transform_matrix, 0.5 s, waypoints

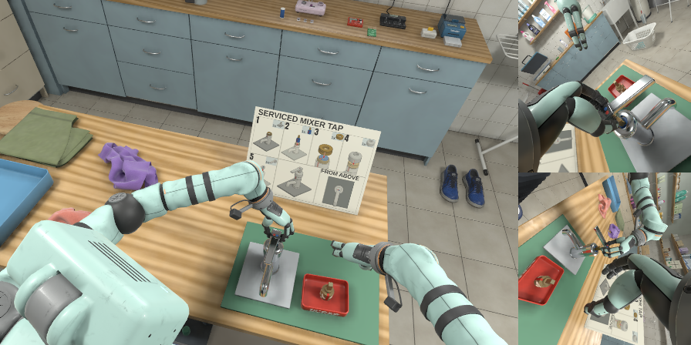R 414 -360 261, 40 -11 -91, 27 96 0, 60, tips 13 3 104, 18 75 105, 3 76 105. L 476 -174 188, -9 -2 -100, 3 100 -3, 21, tips 13 -21 104, 18 -53 106, 4 -54 105. Base. Camera -51 -203 1001, 67 11 -74, 23 -97 6
right matrix: -0.876 0.268 0.402 0.414 0.244 0.963 -0.112 -0.360 -0.417 0.000 -0.909 0.261; gripper: 0.060; thumb: 0.013 0.003 0.104; index: 0.018 0.075 0.105; middle: 0.003 0.076 0.105
left matrix: -0.996 0.028 -0.091 0.476 0.030 0.999 -0.024 -0.174 0.090 -0.026 -0.996 0.188; gripper: 0.021; thumb: 0.013 -0.021 0.104; index: 0.018 -0.053 0.106; middle: 0.004 -0.054 0.105
base: 0.000 0.000 0.000

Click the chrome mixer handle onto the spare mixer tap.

right matrix: -0.876 0.267 0.402 0.414 0.243 0.964 -0.110 -0.360 -0.417 0.002 -0.909 0.260
left matrix: -0.995 0.029 -0.093 0.475 0.032 0.999 -0.024 -0.174 0.092 -0.027 -0.995 0.187; gripper: 0.006; thumb: 0.016 -0.042 0.097; index: 0.017 -0.039 0.101; middle: 0.004 -0.048 0.103
